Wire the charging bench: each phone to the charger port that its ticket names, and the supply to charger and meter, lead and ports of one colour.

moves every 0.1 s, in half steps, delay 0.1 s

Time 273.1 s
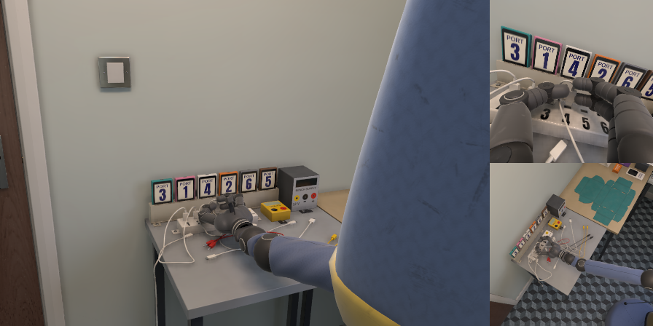C518 R487626551457500590588480542006t500485659i515511659m485516661e586591388

R499498498
hold
hold
hold
R500496500494498499500
R501496502488494496500
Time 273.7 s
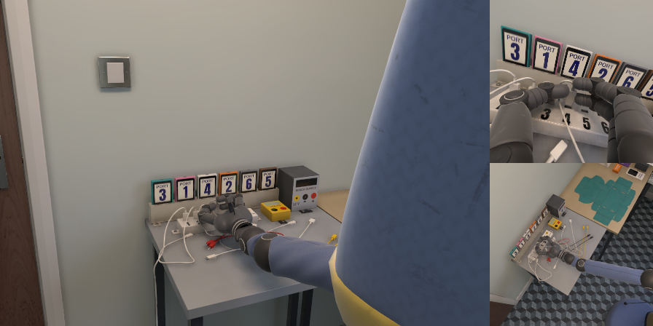C518 R487626552457502590588480543006t500485659i515511659m485516661e586591388

R501494504485492496500
R501494502488492496500
R500498500492494499500e516500516
R500504497
R498508497
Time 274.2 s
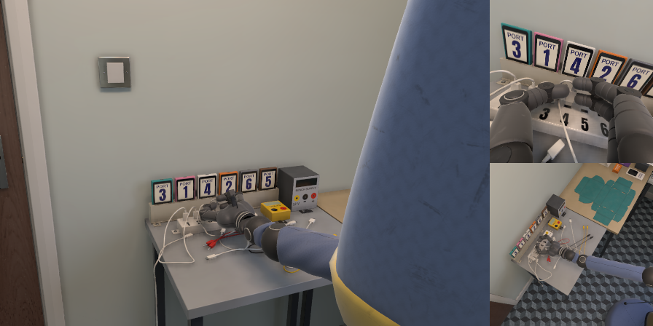C518 R487627553452511587585483549006t500485659i515511659m485516661e590591390

R498508497
hold
R502500499
hold
R499498498
